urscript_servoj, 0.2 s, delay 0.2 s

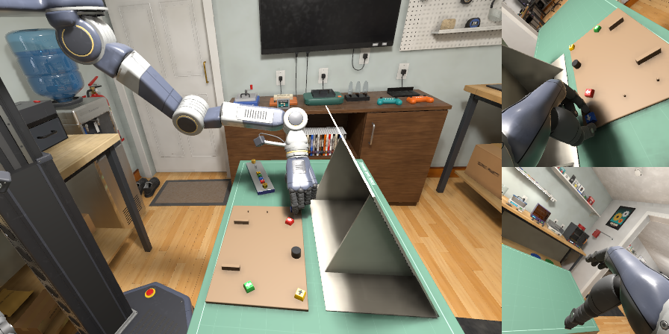R joints 59 96 -135 128 -23 -74 127, 485 -237 250, 64 -5 -77, 76 -5 64, 96, tips 15 -12 123, 21 106 124, 4 106 125, -13 107 122, -28 104 102. L joints 32 48 -25 36 56 -78 -89, 580 301 23, 0 0 -100, -43 90 0, 10, tips 15 -29 124, 15 -65 125, 6 -44 75, -10 -40 66, -21 -39 59. Torso joints 690. Base. Camera 734 -234 471, -40 77 -49, 90 43 -7
servoj([1.0379, 1.6766, -2.3639, 2.2338, -0.4011, -1.2907, 2.2144]) # right
rq_move(0) # right
set_thumb([0.015, -0.012, 0.123]) # right
set_index([0.021, 0.106, 0.124]) # right
set_middle([0.004, 0.106, 0.125]) # right
set_ring([-0.013, 0.107, 0.122]) # right
set_little([-0.028, 0.104, 0.102]) # right
servoj([0.5558, 0.8325, -0.4376, 0.6365, 0.9767, -1.3671, -1.5478]) # left
rq_move(227) # left
set_thumb([0.015, -0.029, 0.124]) # left
set_index([0.015, -0.065, 0.125]) # left
set_middle([0.006, -0.044, 0.075]) # left
set_ring([-0.010, -0.040, 0.066]) # left
set_little([-0.021, -0.039, 0.059]) # left
set_torso([0.690])
set_base([0.000, 0.000, 0.0000])

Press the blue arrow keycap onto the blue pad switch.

servoj([1.0369, 1.6766, -2.3631, 2.2338, -0.3998, -1.2911, 2.2136]) # right
servoj([0.5556, 0.8327, -0.4378, 0.6345, 0.9760, -1.3664, -1.5486]) # left
rq_move(249) # left
set_thumb([0.015, -0.034, 0.124]) # left
set_index([0.015, -0.059, 0.125]) # left
set_middle([0.006, -0.044, 0.074]) # left
set_little([-0.021, -0.039, 0.060]) # left
set_base([0.000, 0.000, 0.0001])
